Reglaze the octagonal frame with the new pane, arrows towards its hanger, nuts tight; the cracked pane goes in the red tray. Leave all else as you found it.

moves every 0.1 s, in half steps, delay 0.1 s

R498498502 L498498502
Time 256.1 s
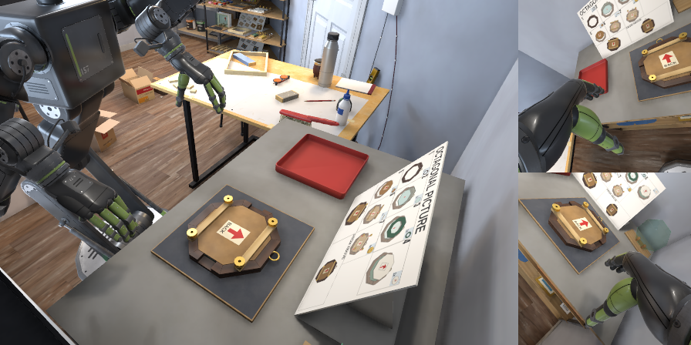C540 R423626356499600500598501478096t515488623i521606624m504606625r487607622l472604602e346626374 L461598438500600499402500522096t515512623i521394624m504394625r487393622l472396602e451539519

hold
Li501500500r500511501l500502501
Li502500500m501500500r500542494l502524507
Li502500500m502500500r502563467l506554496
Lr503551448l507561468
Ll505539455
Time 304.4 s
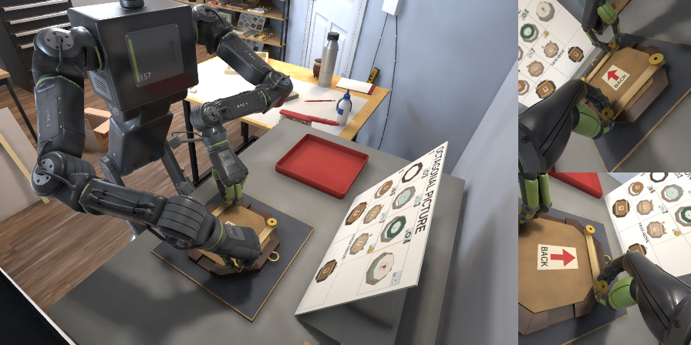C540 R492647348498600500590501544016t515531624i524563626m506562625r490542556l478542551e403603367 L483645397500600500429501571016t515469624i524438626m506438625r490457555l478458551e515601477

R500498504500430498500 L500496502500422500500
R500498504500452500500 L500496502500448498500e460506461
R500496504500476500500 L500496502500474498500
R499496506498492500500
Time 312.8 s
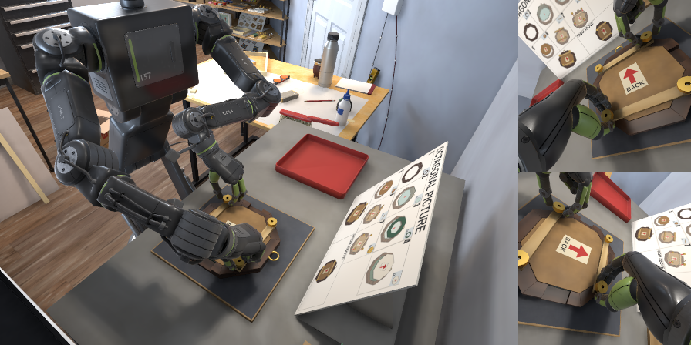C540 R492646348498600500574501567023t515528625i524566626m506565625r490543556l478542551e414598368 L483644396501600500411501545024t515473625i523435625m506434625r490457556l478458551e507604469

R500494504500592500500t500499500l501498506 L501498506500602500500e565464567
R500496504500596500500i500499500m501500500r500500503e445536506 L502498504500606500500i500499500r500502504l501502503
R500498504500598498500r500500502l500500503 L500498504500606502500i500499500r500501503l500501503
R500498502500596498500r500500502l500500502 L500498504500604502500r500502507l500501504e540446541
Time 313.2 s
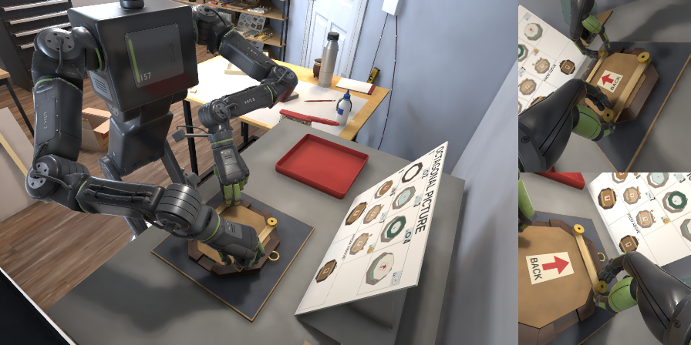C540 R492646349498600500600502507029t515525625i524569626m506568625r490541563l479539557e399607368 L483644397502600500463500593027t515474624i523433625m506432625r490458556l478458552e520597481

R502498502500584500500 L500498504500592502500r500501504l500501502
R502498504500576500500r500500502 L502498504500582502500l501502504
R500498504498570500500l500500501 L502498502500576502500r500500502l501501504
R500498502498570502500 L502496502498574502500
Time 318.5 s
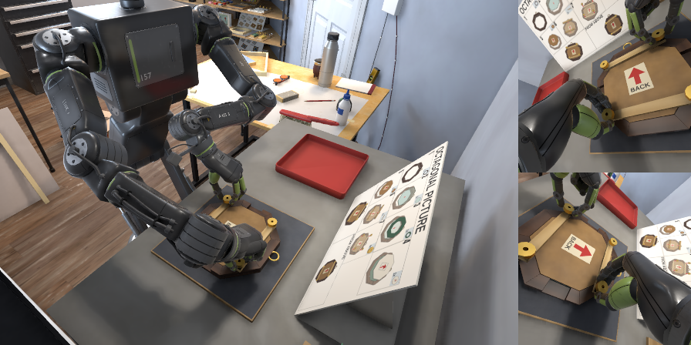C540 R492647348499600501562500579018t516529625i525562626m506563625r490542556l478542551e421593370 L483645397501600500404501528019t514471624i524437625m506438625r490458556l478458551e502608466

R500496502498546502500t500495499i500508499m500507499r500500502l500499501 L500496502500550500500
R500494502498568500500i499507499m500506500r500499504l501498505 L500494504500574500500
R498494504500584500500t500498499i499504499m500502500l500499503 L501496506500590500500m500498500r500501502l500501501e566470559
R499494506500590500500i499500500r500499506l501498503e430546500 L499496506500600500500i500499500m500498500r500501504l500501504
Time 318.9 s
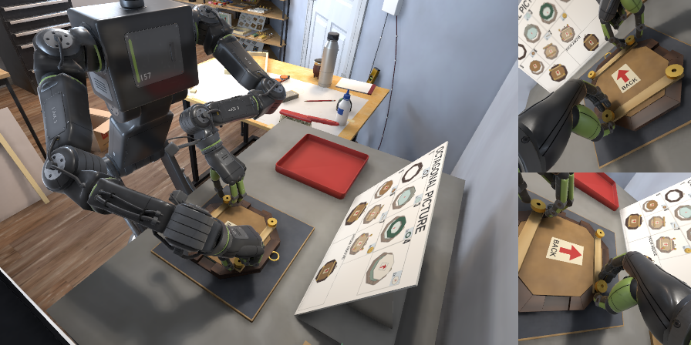C540 R492647348498600500587501550030t516525624i524569625m506569625r490541559l478540554e410599367 L483644396501600500423501564025t514474624i524433625m506434625r490458556l478458551e509605472

R499496506500596500500t500501500l501498503e448550513 L501498506502604500500r500501507l500501503
R500496504500598498500r500499505 L501498506502606502500r500501506l501502503
R502496502500596498500r500500502l500500502 L502498504500604502500l501502503e542448543
R502498502500586500500r500500502l500500501 L502498502498594502500t501501500r500500502l501501503
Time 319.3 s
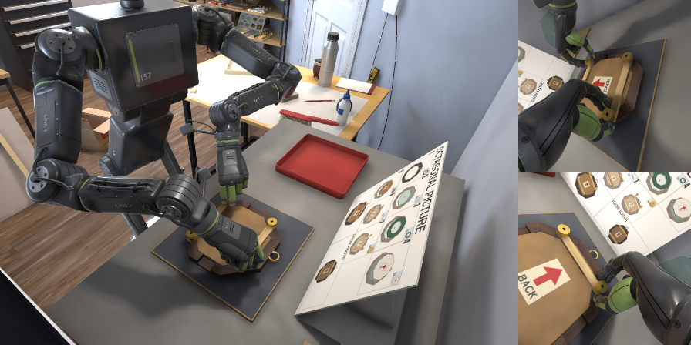C540 R492646348499600500598501482028t516525624i524569625m506568625r490540565l479538558e397609369 L483644397502600501490499599027t514474624i524432625m506432625r490460563l478461555e522596484

R500498502500576500500l500500501 L502498502500582502500r500500502l501501502
R500498504500570500500l500500501 L500498502500576502500l500500502
R500498502500570500500 L502496500498576502500r500500502
R500500504500570502500 L500496502500574502500
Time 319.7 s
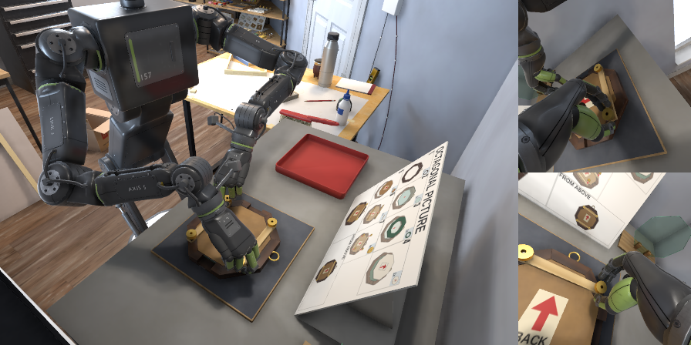C540 R493646348500600501574501433028t516525624i524569625m506568625r490540566l478538559e399613373 L483645397502600501549499587028t515475624i524432625m506432625r490460565l479462558e526587486

R500500504500570502500 L500496502500576502500l500500501
R500500502500578502500 L500500502500584500500l500500501
R500502502500586502500 L498502502500594500500
R500502504500570502500 L496502502500578500500
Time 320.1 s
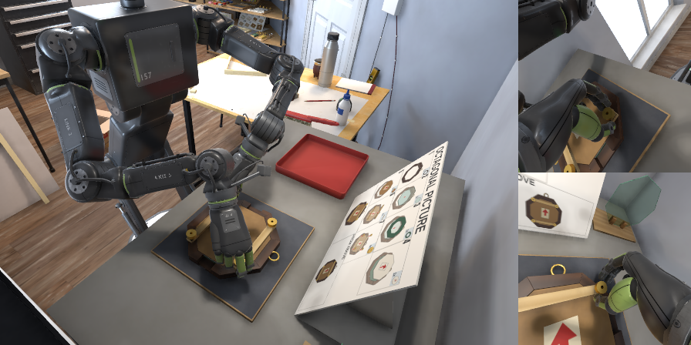C540 R493646348500600501527501404028t516525624i524569625m506568625r490540566l478538559e409616379 L483644397501600500589499545028t515475624i524432625m506432625r490460566l478461559e523589479

R500500504500536504500 L498500502500540502500
L500498504500512500500
hold
hold
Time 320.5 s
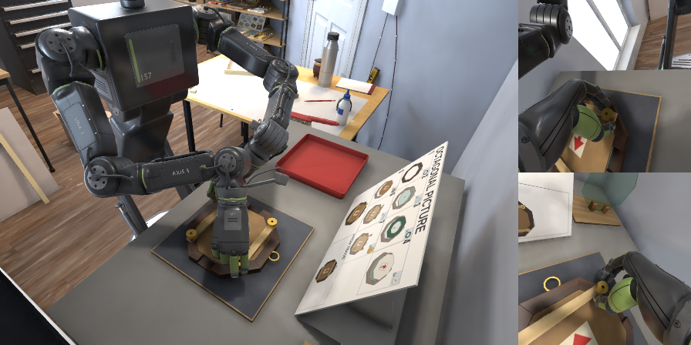C540 R493647348499600500503500400028t516525624i524569625m506568625r490540566l478538559e418616383 L483645397500600500598500519028t515475624i524432625m506432625r490460566l478461559e518590472

hold
hold
L500500500
hold
R498496502
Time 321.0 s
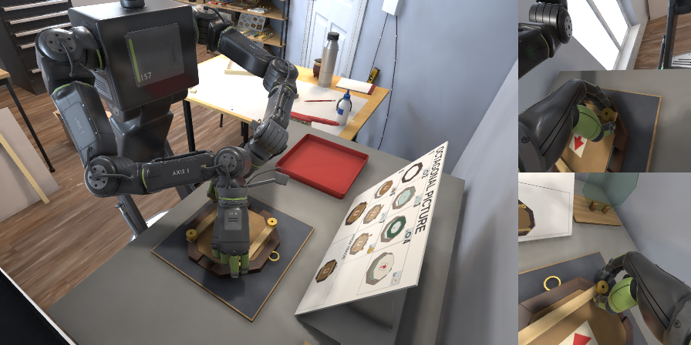C540 R493647348499600501504501400028t516525624i524569625m506568625r490540566l478538559e418615383 L483645397500600500598500519028t515475624i524432625m506432625r490460566l478461559e518590472

hold
hold
Rt499504500i500495500m500496500 Lt500496500i500505500m500505500
hold
Ri500495500m500496500 Lt500496500i500505500m500505500
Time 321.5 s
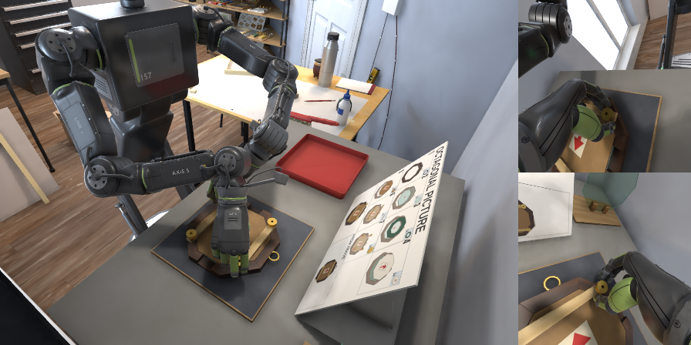C540 R493646348499600501504501400027t515526624i524568625m506568625r490540566l478538559e418615383 L483645397500600500598500519026t515474624i524433625m506433625r490460566l478461559e517590471

Rt500503500i500495500m500496500 Lt500496500i500501500m501500500
Rt500499500i500494500m500496500
Ri500500499m500496500 Lt500501500i500501500m500502499
Ri500500499m500495500 Lt500495499i499505499m499506498r500500499
R500498504t501507499i499495499m500498499r500500499l501501500 Lt501489497i499508498m499509497r500500497l501499498
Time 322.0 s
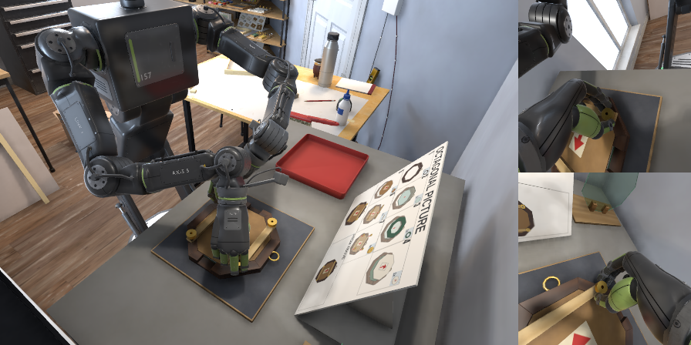C540 R492646348499600500504500400020t515527624i524562626m506562625r490540566l478538559e418615383 L483645397500600500598500519020t515470624i524436626m507435626r490460566l478461559e517590471

Rt501513497i499491498m500496497r500500497l501501498 Lt501484495i498509497m500509497
Rt501510498i499492499m500497498 Lr500500497l501499497
R500498504500496500500t501510498i499492498m500496498r500500497l501500497 L500498504500494500500t501484495i499509497m500508497r500500497
R500498504500474498500t501511497r500500497l501500498 L498500504500470500500l500500498
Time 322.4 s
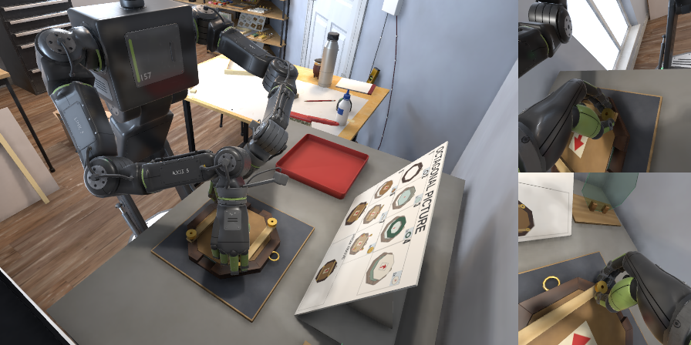C540 R492646348499600501504501400017t515529624i524562626m506561625r490540564l479539557e418615383 L483645397500600500598500519016t516469624i524437625m506438625r491460563l479460557e517590471

R498498504500448498500m500495498l501500498 L498500504500442500500r499500497l500500498
R498498504500432500500i498492497r500500497l500500498 L498500504500426500500l500500498
R498498504500426500500i498491497l500500498 L498500504498420500500i498508498r500500497l500499498
R498498504500424500500t502513497i498490497m500494498r500501497l500500498 L498500504498420500500
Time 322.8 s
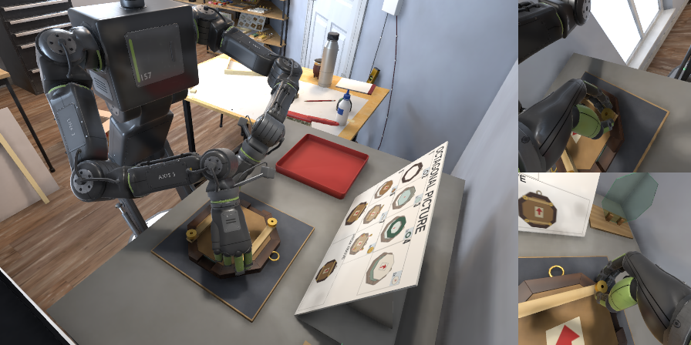C540 R492646348499600500535501406016t515530624i524562626m506561625r490540561l479539555e410617379 L483645397501600501585499553015t514469624i525438625m506438625r490460560l479460554e522590479

R498498504500426500500t502514496i498488496m500493497r500501497l500501498e451484467 L498498504500420500500t503484495r500499497l500499498
R498498504500428500500t502515496 L500500504500422500500e506506519
R498498504502426500500r500501498l500501499 L500500504500422500500
R498498504502422500500l500501499 L498500504500416500500
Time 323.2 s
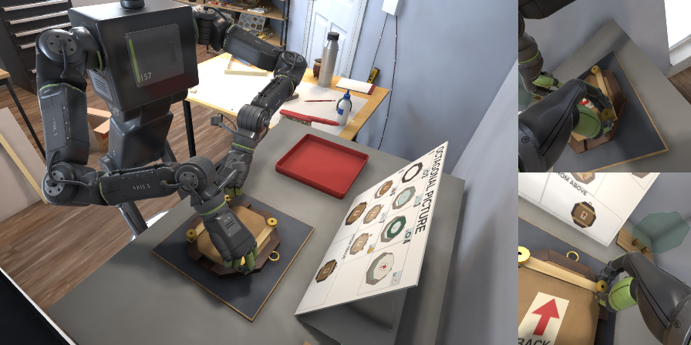C540 R492646348499600500579501438016t515531624i524562626m506561625r490541558l479540552e399614373 L483645397501600500542499591016t514469624i524438625m506438625r490459557l478459552e526589487

R498498504502418498500 L500500502500410500500r500498499l500499499
R498498504500414498500r500501499l500501499e506466479 L500500502500406500500
R498498502500410500500 L500500502500400500500
R498498502500406500500 L500500502500396500500
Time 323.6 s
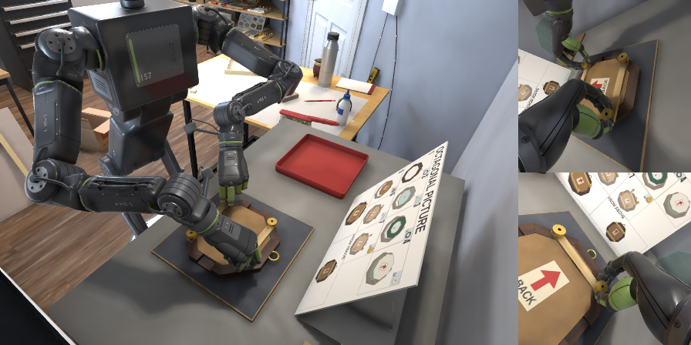C540 R492647348499600500600501493016t515530624i524562626m506561625r490542557l478541551e397608368 L483645397500600500479500598016t515469624i524438625m506438625r490458556l478458551e522597485

R498498504502404500500 L500498500500394498500e437536429
R498500502502406500500 L500498500500396498500
R498498502500418500500 L500498500500412498500
R498498504498438500500 L500498502502432500500t504484495
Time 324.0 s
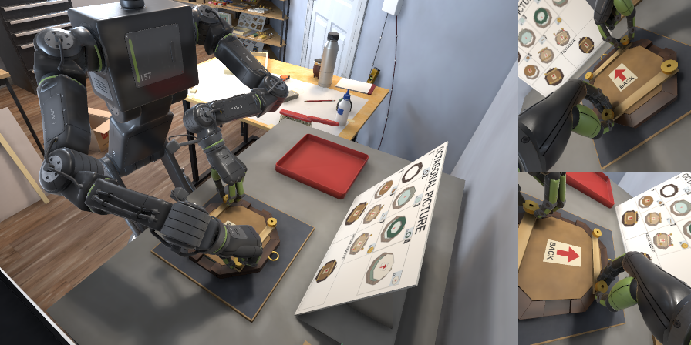C540 R492647348499600501582501558016t515530624i524562626m506561625r490542556l478542551e411600368 L483645397500600499418501557016t514469624i524439625m506438625r490457556l478458551e510605472

R498498504498464500500 L500498502502462500500e471502473
L500498502502484498500
Rt502515495m500495498
hold
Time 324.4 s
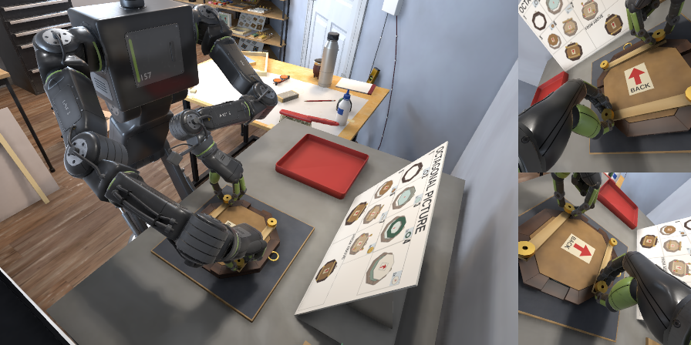C540 R492647348499600500560500580016t515530624i524562626m506561625r490542556l478542551e421593370 L483645397501600499404501527016t514469624i524439625m506438625r490457556l478458551e503607466

Rt502513496i498490497 Lt504486496i498506498m500506498
Rt501505499i499496499m500498499 L500498500t502494498i499503499m500503499
R498496502500502500500t500499500i500501500m500501500 L500496498500502500500t500501500i500499500m500499500
R498496502500508500500t500497500i500503500m500503500 L498496500500510502500t500503500i500497500m500497500
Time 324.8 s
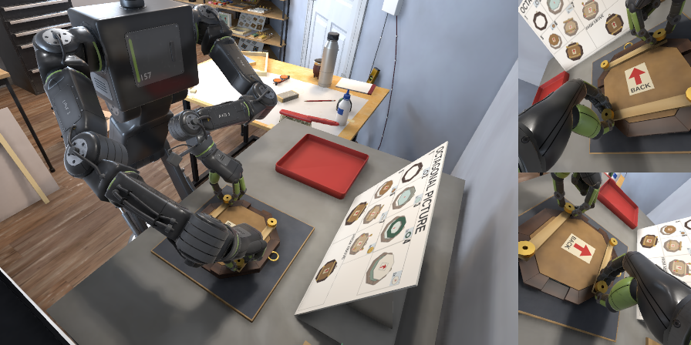C540 R492647348499600500560501580017t515530624i524562626m506561625r490542556l478542551e421593370 L483645397501600500404501527016t515470624i524439625m506438625r490457556l478458551e502607466

R498498502500518500500t500496500i500505500m500505500 L498496502500518500500t500504500i500495500m500495500
R498496502500542500500t500495500i500507499m500506500r500500503l500499503 L500496502500544500500
R500492504500568500500t500498500i500504499r500499504 L500496504500574500500t500501500i500496500m500497500r500500501l500500501
R500492504500584500500r500497504l501498506 L501496506502590500500r500500503l501502503e566470557
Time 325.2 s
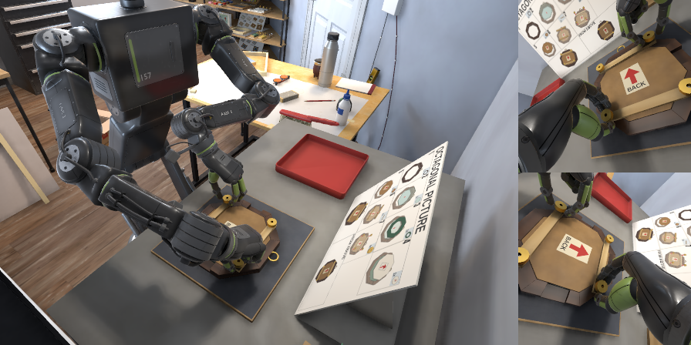C540 R492647348498600500572501569026t515526624i524567626m506566625r490542557l478542551e415597369 L483645396501600499410501543025t514474624i524434625m506434625r490457556l478458551e506606468

R499494506500592500500r500498505l500499503 L499496508502600500500t501500500r500501503l501503504
R499496506500596500500r500499505l500500503e439538504 L499496506500604500500r500502507l500501503
R500498504500598498500l500500502 L502498504500606502500r500501504l500501502
R502498504500596498500 L502498504500606502500r499500504l500500502e546442543
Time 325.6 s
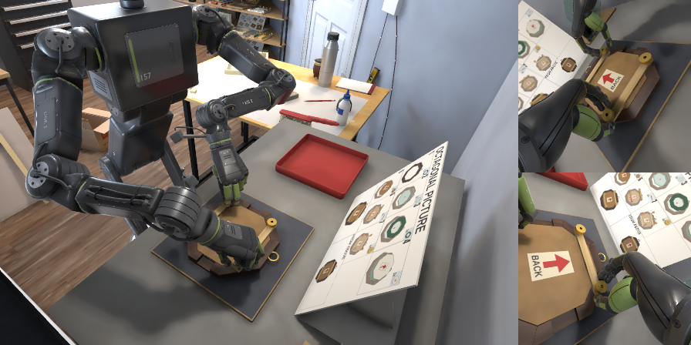C540 R492646348498600500599502511029t515525624i524569625m506568625r490540563l478540556e399606367 L483644397502600500459500591027t515474624i524432625m506432625r490459560l478460555e519599481

R502496502500586500500r500500502 L502498502500596502500r500500502
R502498502500578500500i499499500l501500501 L502496502500584502500r500500502l500500502
R500498502500572500500 L502496502498576502500r500500502
R498498504500568502500 L502496502498574502500r500500502l500500502
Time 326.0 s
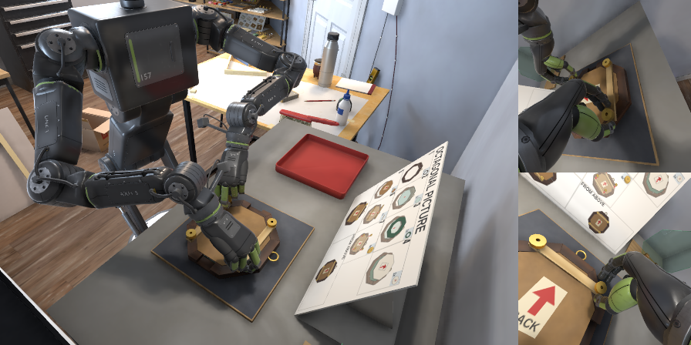C540 R492646348499600501586501449029t515525624i524569625m506568625r490540566l478540558e397611370 L483645397502600501529498596027t515474624i524432625m506432625r490459564l478460557e526588486

R500498504500568502500l500499501 L502498500500574502500r500501501
R502498504500570502500 L500498500500574502500
R500500502500576502500 L498500502500582500500l501500501
R500502502500586502500 L498502502500594500500
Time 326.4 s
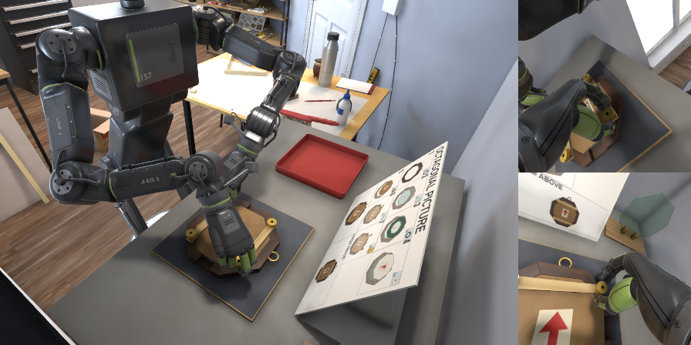C540 R492646348500600501550501413028t515525624i523568625m506568625r490540566l479539559e405615375 L483645397501600501575499566027t515474624i524432625m506432625r490460566l478460559e525588482

R500502504500574502500 L498500502500582500500
R498500504500540502500 L498500502500544500500
hold
L498498504
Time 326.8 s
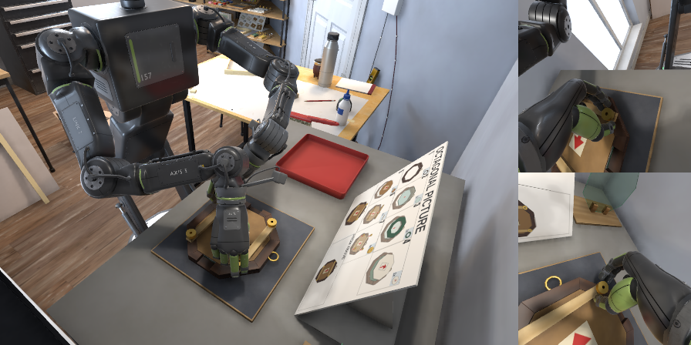C540 R492646348500600500504500400028t515525624i523568625m506568625r490540566l479539560e417615382 L483645397500600500598499519027t515474624i524432625m506432625r490460566l479461559e518589472

hold
hold
Rt500504500i500497500m500496500 Lt500496500i500505500m500505500
hold
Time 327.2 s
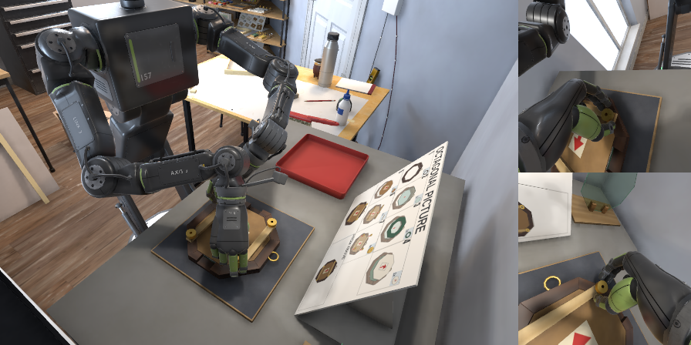C540 R492646348499600500503500400028t515525624i523568625m506568625r490540566l479539560e417615382 L483645397501600501598499519027t515474624i524432625m506432625r490460566l479461559e518589471

Rt500504500i500497500m500496500 Li500505500m500505500
Rt500504500i500497500m500496500 Lt500496500i500505500m500505500
Rt500499500i500497500m500496500 Lt500501500i500505500m501500500
Ri500497500m500501500 Lt500498500i499501500m500502499
R500498502t500503499i501500500m500499499 Lt500491498i499503499m500505498r500500499l500500499
Rt501511498i500497499m500496498r500501498l500501498 Lt501485496i499506498m499508497r500500497l500500497
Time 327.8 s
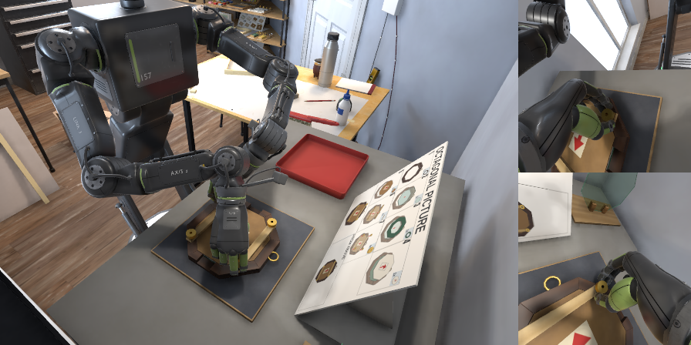C540 R492646348499600501503501400021t515527624i523563625m506564625r490540566l479539560e417615382 L483645397501600501598499519019t515472624i524438626m506437626r490460566l479461559e518589471

R500498504500496500500t501514497i499496499m500494498r500500497l501500497 Lt501488497i499505498m500506498
R498498502500474500500t501512497l501501497 L500498502500494500500t501488497i499507498m500507498r500500497
R498498502500446500500i499494498m500493498r500500497l501501497 L498498502500488500500r500500497l501499498
R498498502500434500500t501511497r500500497 L498500502498486500500m500508497l501499498
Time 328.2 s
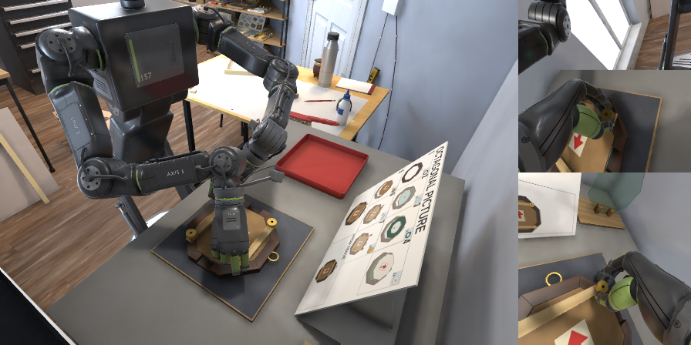C540 R492646348499600501516501401017t515531624i523564625m506563625r490540564l479540556e415615381 L483645397501600501598499522017t515470624i524439626m506437626r490460562l479460556e518589472

R498498502500436500500t501512497i499493498r500500497l500500498e449494470 L500500502498486500500r500500497l501499498
R498498502500438500500t501513496r500500497l500500498 L500498502500488500500t501487496r500500497l500500498
R500498502500440498500t500515496m499493497l500500498 L500500502500488500500t501486496m499508497l500500498
R500498502500440498500t500516495i499492497m499492497r500500497l500501498 L502500504500486500500r500499498l500500498
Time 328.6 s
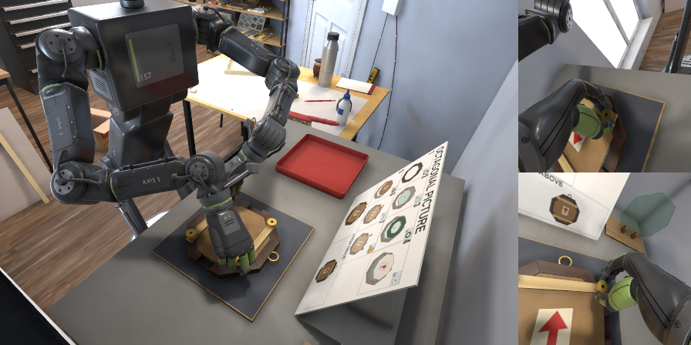C540 R492646348498600500555501417017t516531624i523563625m507562625r491540560l479540554e404615375 L483645397501600500595499530017t515470624i524439625m507438626r490460559l479459554e519590474

R500498502500440500500r499501498l500501498 L502498504500486500500t501485496i499507498r500499498l500499498
R500498502500440500500r499501498 L502500502500488500500t502483495m499509496
R500498502500440500500i499492498m500493497l500501499 L502500502500488500500i498508497m500510496r499499499
R500498502500438500500 L502498504500486500500
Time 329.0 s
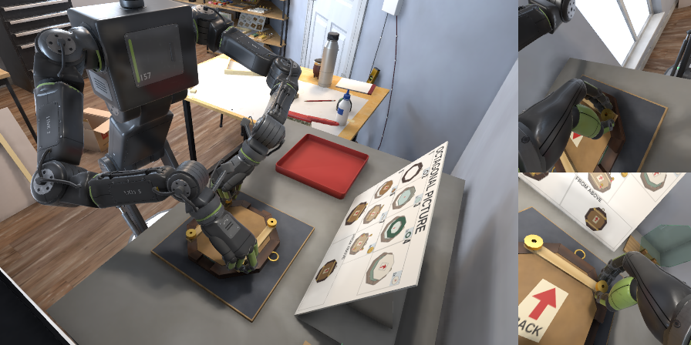C540 R492647348499600500589501454016t516531624i524563625m506562625r490541557l479541552e397612371 L483645397501600500591499540016t515470624i524439626m506438626r490459557l478459551e521590476

R500498504500440498500r500501499 L502498504500486500500r499498499
R500498504500440498500 L502500504500488500500
R500498504500440500500 L502500504498488500500
R500498504500438500500 L502498504498488500500
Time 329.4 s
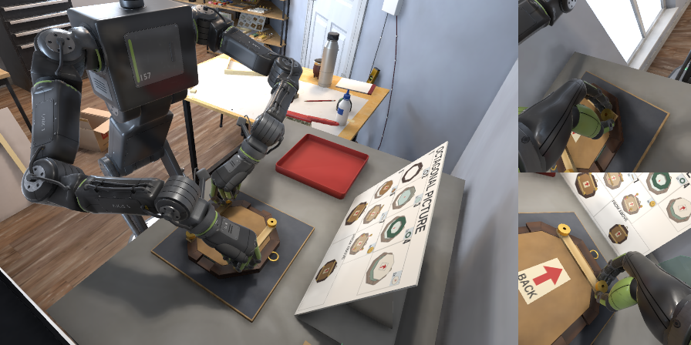C540 R492647348499600500600501491016t516531624i524563625m506562625r490542557l478542551e396608368 L483645397501600501588499548016t515470624i524439625m507438626r490458556l478458551e522590479

R500498504500438500500t499515495r500502499 L502498504500486500500
R500498504500438500500 L502500504500486500500
R500498504500440500500 L502498504500486500500
R500498504500442500500 L502498504500488500500
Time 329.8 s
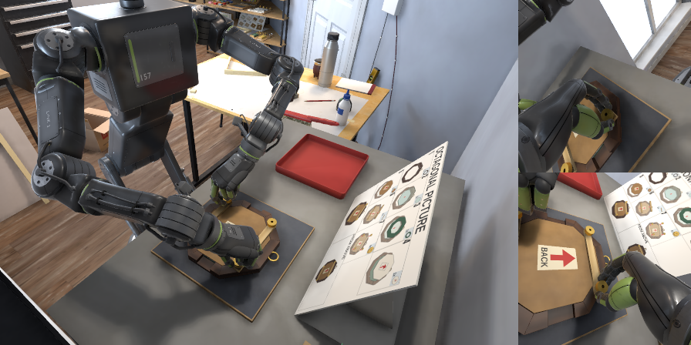C540 R492647348499600500591501541016t515531624i524563625m506562625r490543556l478542551e403604367 L483645397501600500582500557016t515470624i524439625m507438626r490457556l478458551e523590481

R500498504500446500500 L502500504500490500500
R500498504500464500500 L502500504500494500500
hold
hold
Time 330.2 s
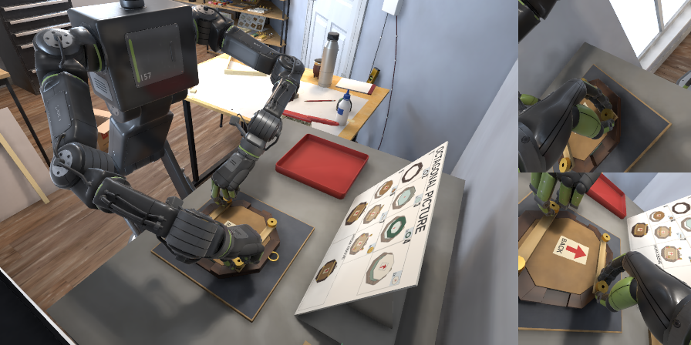C540 R492647348499600501574500567016t514531624i524562625m506561625r490543556l478542551e414598368 L483645397500600500578500562016t515470624i524439625m507438626r490457556l478458551e524590482

hold
Rt500509498i499496499m500496499 L502498504t502490498i499504499m499506498
R500496504498502500500t500501500i500499500m500499500 L502498504500502500500t500499500i500501500m500501500
R500496502498510500500t500498500i500502500m500502500 L502498502500510500500t500502500i500498500m500498500
R500498502500522500500t500496500i500504500m500504500 L500498502500518500500t500504500i500497500m500496500
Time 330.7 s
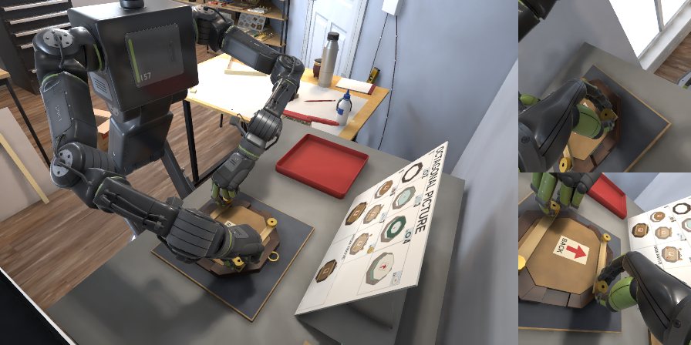C540 R492646348499600500574500567018t514530624i524563625m506562625r490543556l478542551e414598368 L483645397500600500578500562017t515470624i524438626m506437626r490457556l478458551e524590482

R498496502500552500500 L498496502500520500500t500506499i500494499m500494499r500501502l500501502
R498494502500582500500 L498494502500518500500t500504500i500494499r500500504e494494483
R496492504500596500500m500502500r500499502l500499501 L498494502500518500500t500501500i500496500m500498499r500501503l500502505
R498494504500596500500i500501500m500502500r500496504l500500503 L498494502500518500500i500499500r500502507l500501503
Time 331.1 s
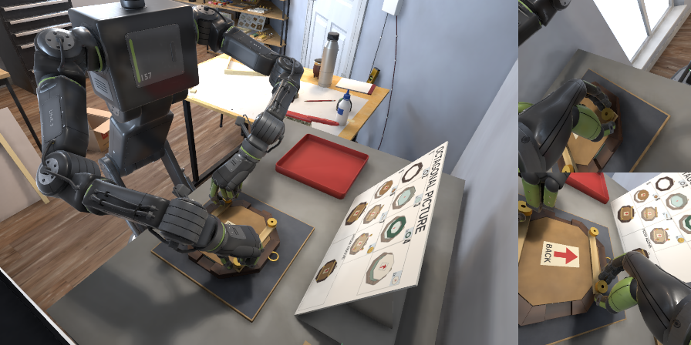C540 R492646348498600500593501536025t514526624i524567625m506566625r490543556l478542551e403604367 L483645397500600500586499551028t515475624i524432625m507431625r490458558l478459553e522590480

R502496504500596500500r500499505l500499503e474530513 L500496502500518500500m500501500
R502498504500598500500r500499503 L500498502500518500500i500501500l501500502
R502498504500600500500t501499500r500500502l501497504 L500500502500518500500r500500502
R502498504498606500500r500500502 L500500504500518500500
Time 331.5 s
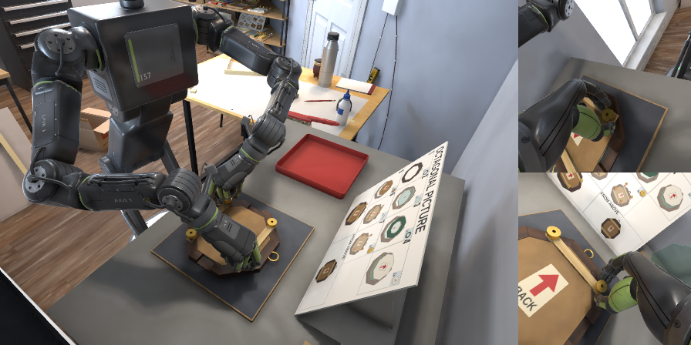C540 R492646348498600501594502467027t514526624i524568625m506568625r490541560l478541554e396610369 L483644397501600501592499539028t515475624i524431625m507431625r490460565l478460556e521590476

R502498502498614500500r500500502 L500498504500520500500l500500502
R502498502500618500500i500501500r500500502l500500502 L500498502498520500500
R500500502500618502500r500500502 L500500502498520500500
R500502504500586504500m501501500r500500502 L500502504500516500500l501500501
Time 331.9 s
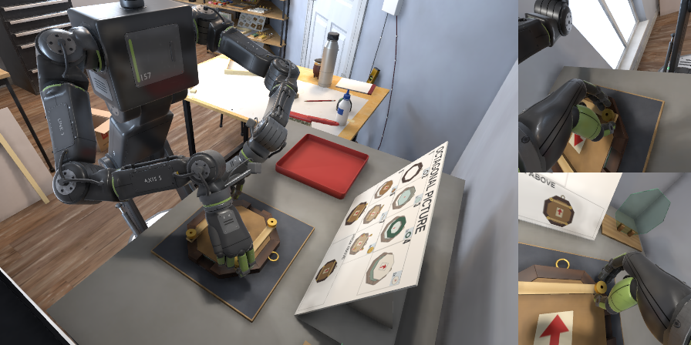C540 R492646348500600501540501408028t515525624i524568625m506568625r490541563l479539558e407615377 L483645397500600500597500526028t515475624i524432625m507431625r490460566l478461558e519590473

R499500506498538504500r500500502l500500501
R498498504500510502500
Rr500500501
R498498502
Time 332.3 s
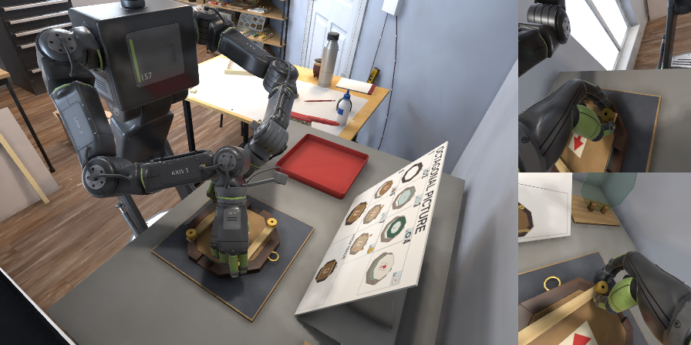C540 R492646348499600500503500400029t515525624i524569625m507569625r490541565l478539559e417615382 L483645397500600500598500518028t515475624i524432625m507431625r490460566l479461559e517590472

hold
Rt500505500i500496500m500495500 Lt500495500i500504500m500505500
hold
Ri500496500m500495500 Li500505500m500505500
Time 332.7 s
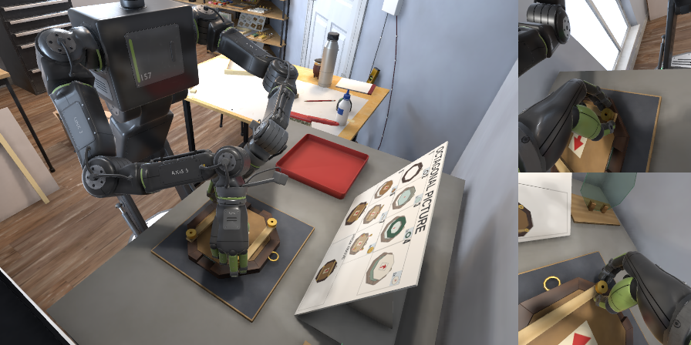C540 R492646348499600500503500400024t515527624i524567625m507566625r490541565l478539559e417615382 L483645397500600500598500519023t515472624i524434625m507434625r490460566l479461559e517590472

Rt500504500i500496500m500495500 Lt500496500i500505500m500501500
Rt500499500i500496500m500495500 Lt500501500i500505500
Rt500501500i500499500m499499500 Lt500498499i500501499m500502499
Rt500508498i499498499m499497498r500500499 L500498502t501492498i499502499m499505498r500500499l500500499
Rt501515496i499495498m499495497r500500497l501501498 Lt501487497i499504499m499507498r500500497l500500497
R498498504500492500500t502518494i499493497m500493496l501501497 L500498502500490500500t501489497i499504499m500506498
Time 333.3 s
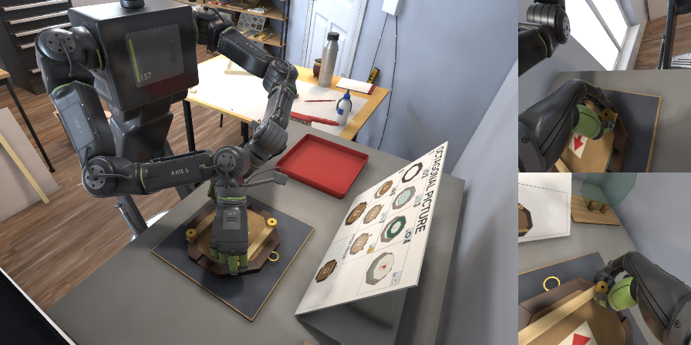C540 R492646348499600500503500400020t515528625i524563626m506562626r490541565l478539559e417615382 L483645397500600500598500519019t515471624i524437625m507436625r490460566l479461559e517590472

R498496502500468500500i499492498m500493497r500500497 L498496502500464500500t501489497i499506498r500500497
R498496502500444500500i499491498m500492497r500500497l501500498e453498471 L498496502500440498500r500500497l501499498e529496545
R498496502500430500500t500515496l500500498 L498496502500424500500t501489497l501499498
R498496502500424498500t499514496m500493498r500500497l500500498 L500496502498418500500t501487496m499506497r500500497l501499498
